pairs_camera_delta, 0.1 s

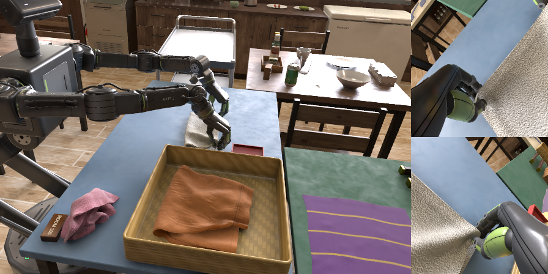R 38 24 1193, -13 85 51, 98 5 17, 1, tips 17 42 122, 21 58 125, 4 58 124, -12 55 122, -28 57 109. L 43 -92 1390, -13 83 55, -92 -30 24, 0, tips 15 -42 122, 21 -58 125, 4 -57 124, -12 -56 121, -28 -58 109. Base. Camera 667, 5 -85 -52

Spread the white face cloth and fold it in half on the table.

R: position x=+4 y=+0 z=-1 rotation rx=+0.0 ry=+0.0 rz=-0.1 grip=+18 thumb thumb_x=-2 thumb_y=-14 thumb_z=+3 index index_x=+0 index_y=+7 index_z=+1 middle middle_x=+0 middle_y=+7 middle_z=+1 ring ring_x=+0 ring_y=+9 ring_z=+0 little little_x=+0 little_y=+8 little_z=+0 | L: position x=+5 y=+0 z=-1 grip=+19 thumb thumb_x=+0 thumb_y=+14 thumb_z=+2 index index_x=+0 index_y=-7 index_z=+0 middle middle_x=+0 middle_y=-8 middle_z=+1 ring ring_x=+0 ring_y=-9 ring_z=+0 little little_x=+1 little_y=-8 little_z=+0 | base forward=+0 left=+0 turn_left=+0.0
